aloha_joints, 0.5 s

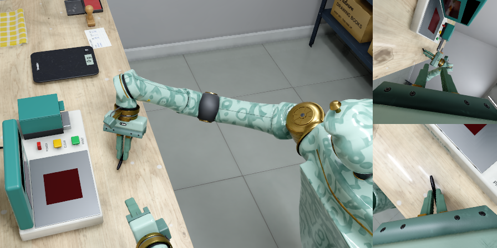R joints 75 48 -23 81 129 -141 -167, 610 -379 905, 18 32 -93, 87 -50 0, 8. L joints 91 9 -44 72 118 -75 85, 641 -88 1055, 9 -94 -32, 20 -30 93, 30. Torso joints 168. Camera 746 468 1895, -25 -66 -71, -95 30 6
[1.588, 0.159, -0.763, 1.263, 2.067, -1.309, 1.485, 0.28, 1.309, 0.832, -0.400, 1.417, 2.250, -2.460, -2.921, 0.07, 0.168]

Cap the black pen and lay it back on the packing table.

[1.590, 0.159, -0.761, 1.261, 2.072, -1.312, 1.483, 0.28, 1.273, 0.824, -0.376, 1.421, 2.215, -2.442, -2.949, 0.00, 0.168]
